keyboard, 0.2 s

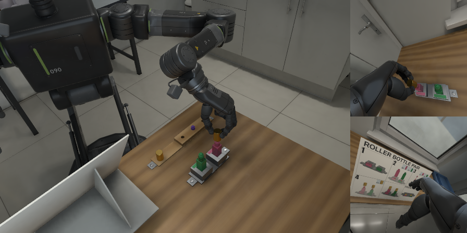R -410 358 370, 0 100 0, 35 0 -94, 96, tips 15 -12 123, 21 106 124, 4 106 125, -13 107 122, -28 104 102. L 71 520 482, -2 99 -12, -96 2 27, 14, tips 15 -32 124, 24 -61 126, 6 -59 125, -10 -43 56, -22 -42 51. Base. Camera 641, -6 69 73, 100 9 0

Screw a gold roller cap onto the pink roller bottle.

L> f5 w1 k3 j1 x14 thumb 1 1 1 middle 0 -1 1
